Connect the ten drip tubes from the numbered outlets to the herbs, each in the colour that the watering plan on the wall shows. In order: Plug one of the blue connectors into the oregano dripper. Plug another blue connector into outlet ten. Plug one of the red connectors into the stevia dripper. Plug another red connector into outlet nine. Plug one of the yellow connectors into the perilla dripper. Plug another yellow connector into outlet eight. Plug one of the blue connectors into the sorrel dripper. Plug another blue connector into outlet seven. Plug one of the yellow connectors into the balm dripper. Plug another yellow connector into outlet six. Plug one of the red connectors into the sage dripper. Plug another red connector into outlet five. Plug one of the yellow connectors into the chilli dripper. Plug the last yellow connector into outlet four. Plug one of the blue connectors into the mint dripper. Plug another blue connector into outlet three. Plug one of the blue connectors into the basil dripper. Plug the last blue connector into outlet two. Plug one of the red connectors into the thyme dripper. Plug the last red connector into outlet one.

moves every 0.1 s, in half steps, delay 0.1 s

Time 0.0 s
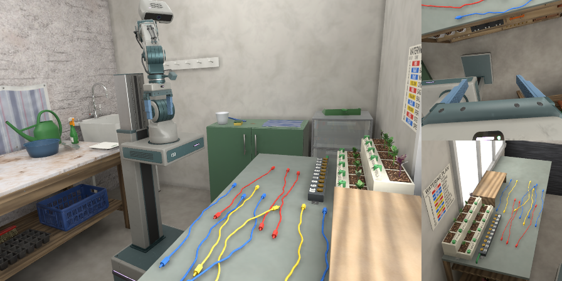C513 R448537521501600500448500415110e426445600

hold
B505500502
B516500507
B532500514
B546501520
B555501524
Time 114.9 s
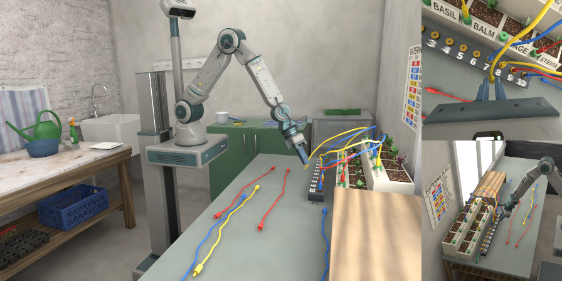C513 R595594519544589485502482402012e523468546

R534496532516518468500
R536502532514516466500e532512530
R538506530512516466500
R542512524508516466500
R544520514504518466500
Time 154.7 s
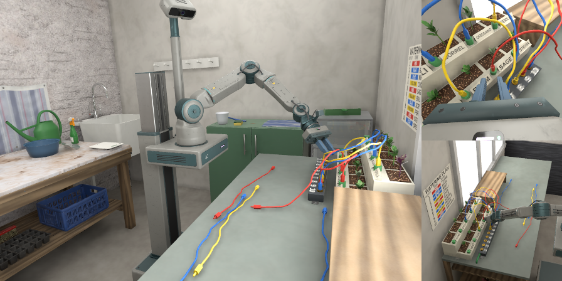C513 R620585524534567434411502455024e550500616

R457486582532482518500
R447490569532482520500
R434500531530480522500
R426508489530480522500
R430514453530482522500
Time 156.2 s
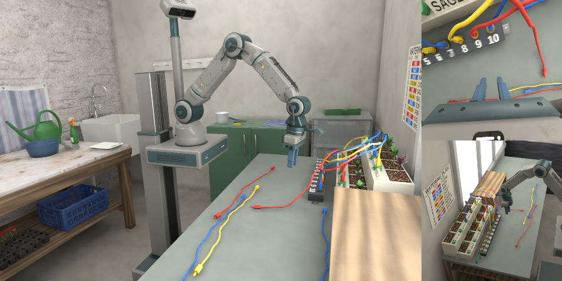C513 R574591503491599508442501419024e529474544

R441518429518482530500
R441518427516482532500
R441518427516482532500
R441520427514482532500
R439522429512482532500
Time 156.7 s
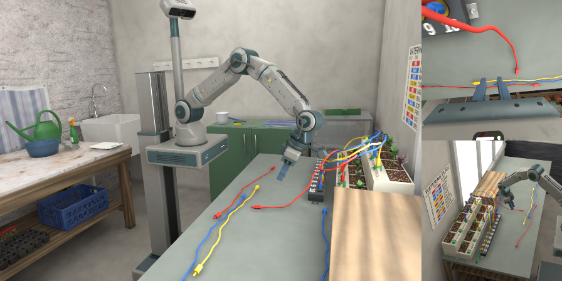C513 R558596485462590520456501410024e533489529

R439534433510482532500
R441546439510484528500
R454556458506490520500
R472554482502496510500
R488534498
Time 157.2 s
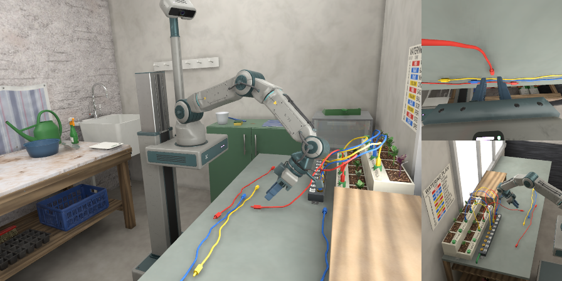C513 R544607470440577521467500406024e537511517

hold
hold
R502500500
R500502502
R484504508500498496500
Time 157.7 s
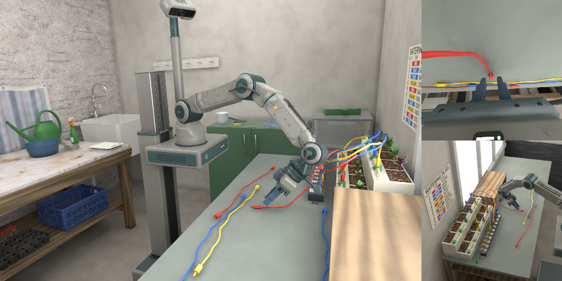C513 R543610470439577521467500406024e537514517

R466506514498496492500
R462514516498496492500
R472524512498498494500
R486526506
R494520502
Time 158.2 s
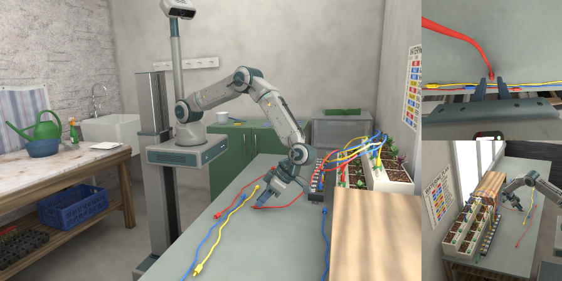C513 R536614473443580518469500405024e535507517

R500512502
R502506500
hold
R500500500500500500476
hold
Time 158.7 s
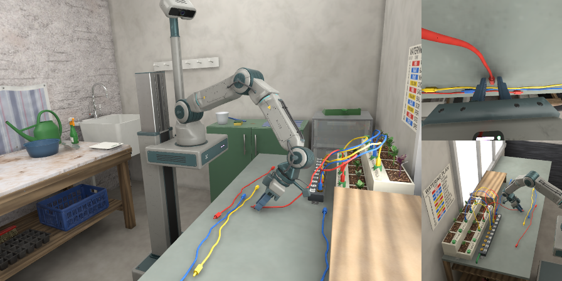C513 R536616473443580518469500405024e535509517

hold
hold
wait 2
R502468502500500498500
R506440508498502494500
R524428524494502482500
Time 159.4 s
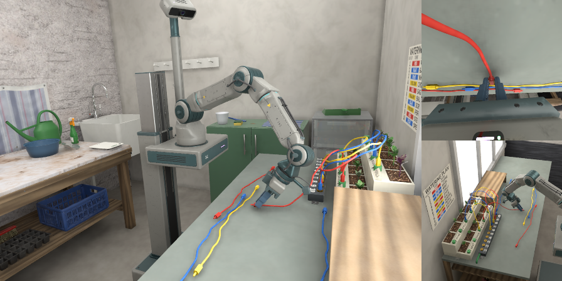C513 R537612474444581518469500405013e535507517

R544438544492504472500
R559456555490504466500
R563474561488506464500
R567486561488506464500
R567488561488504464500
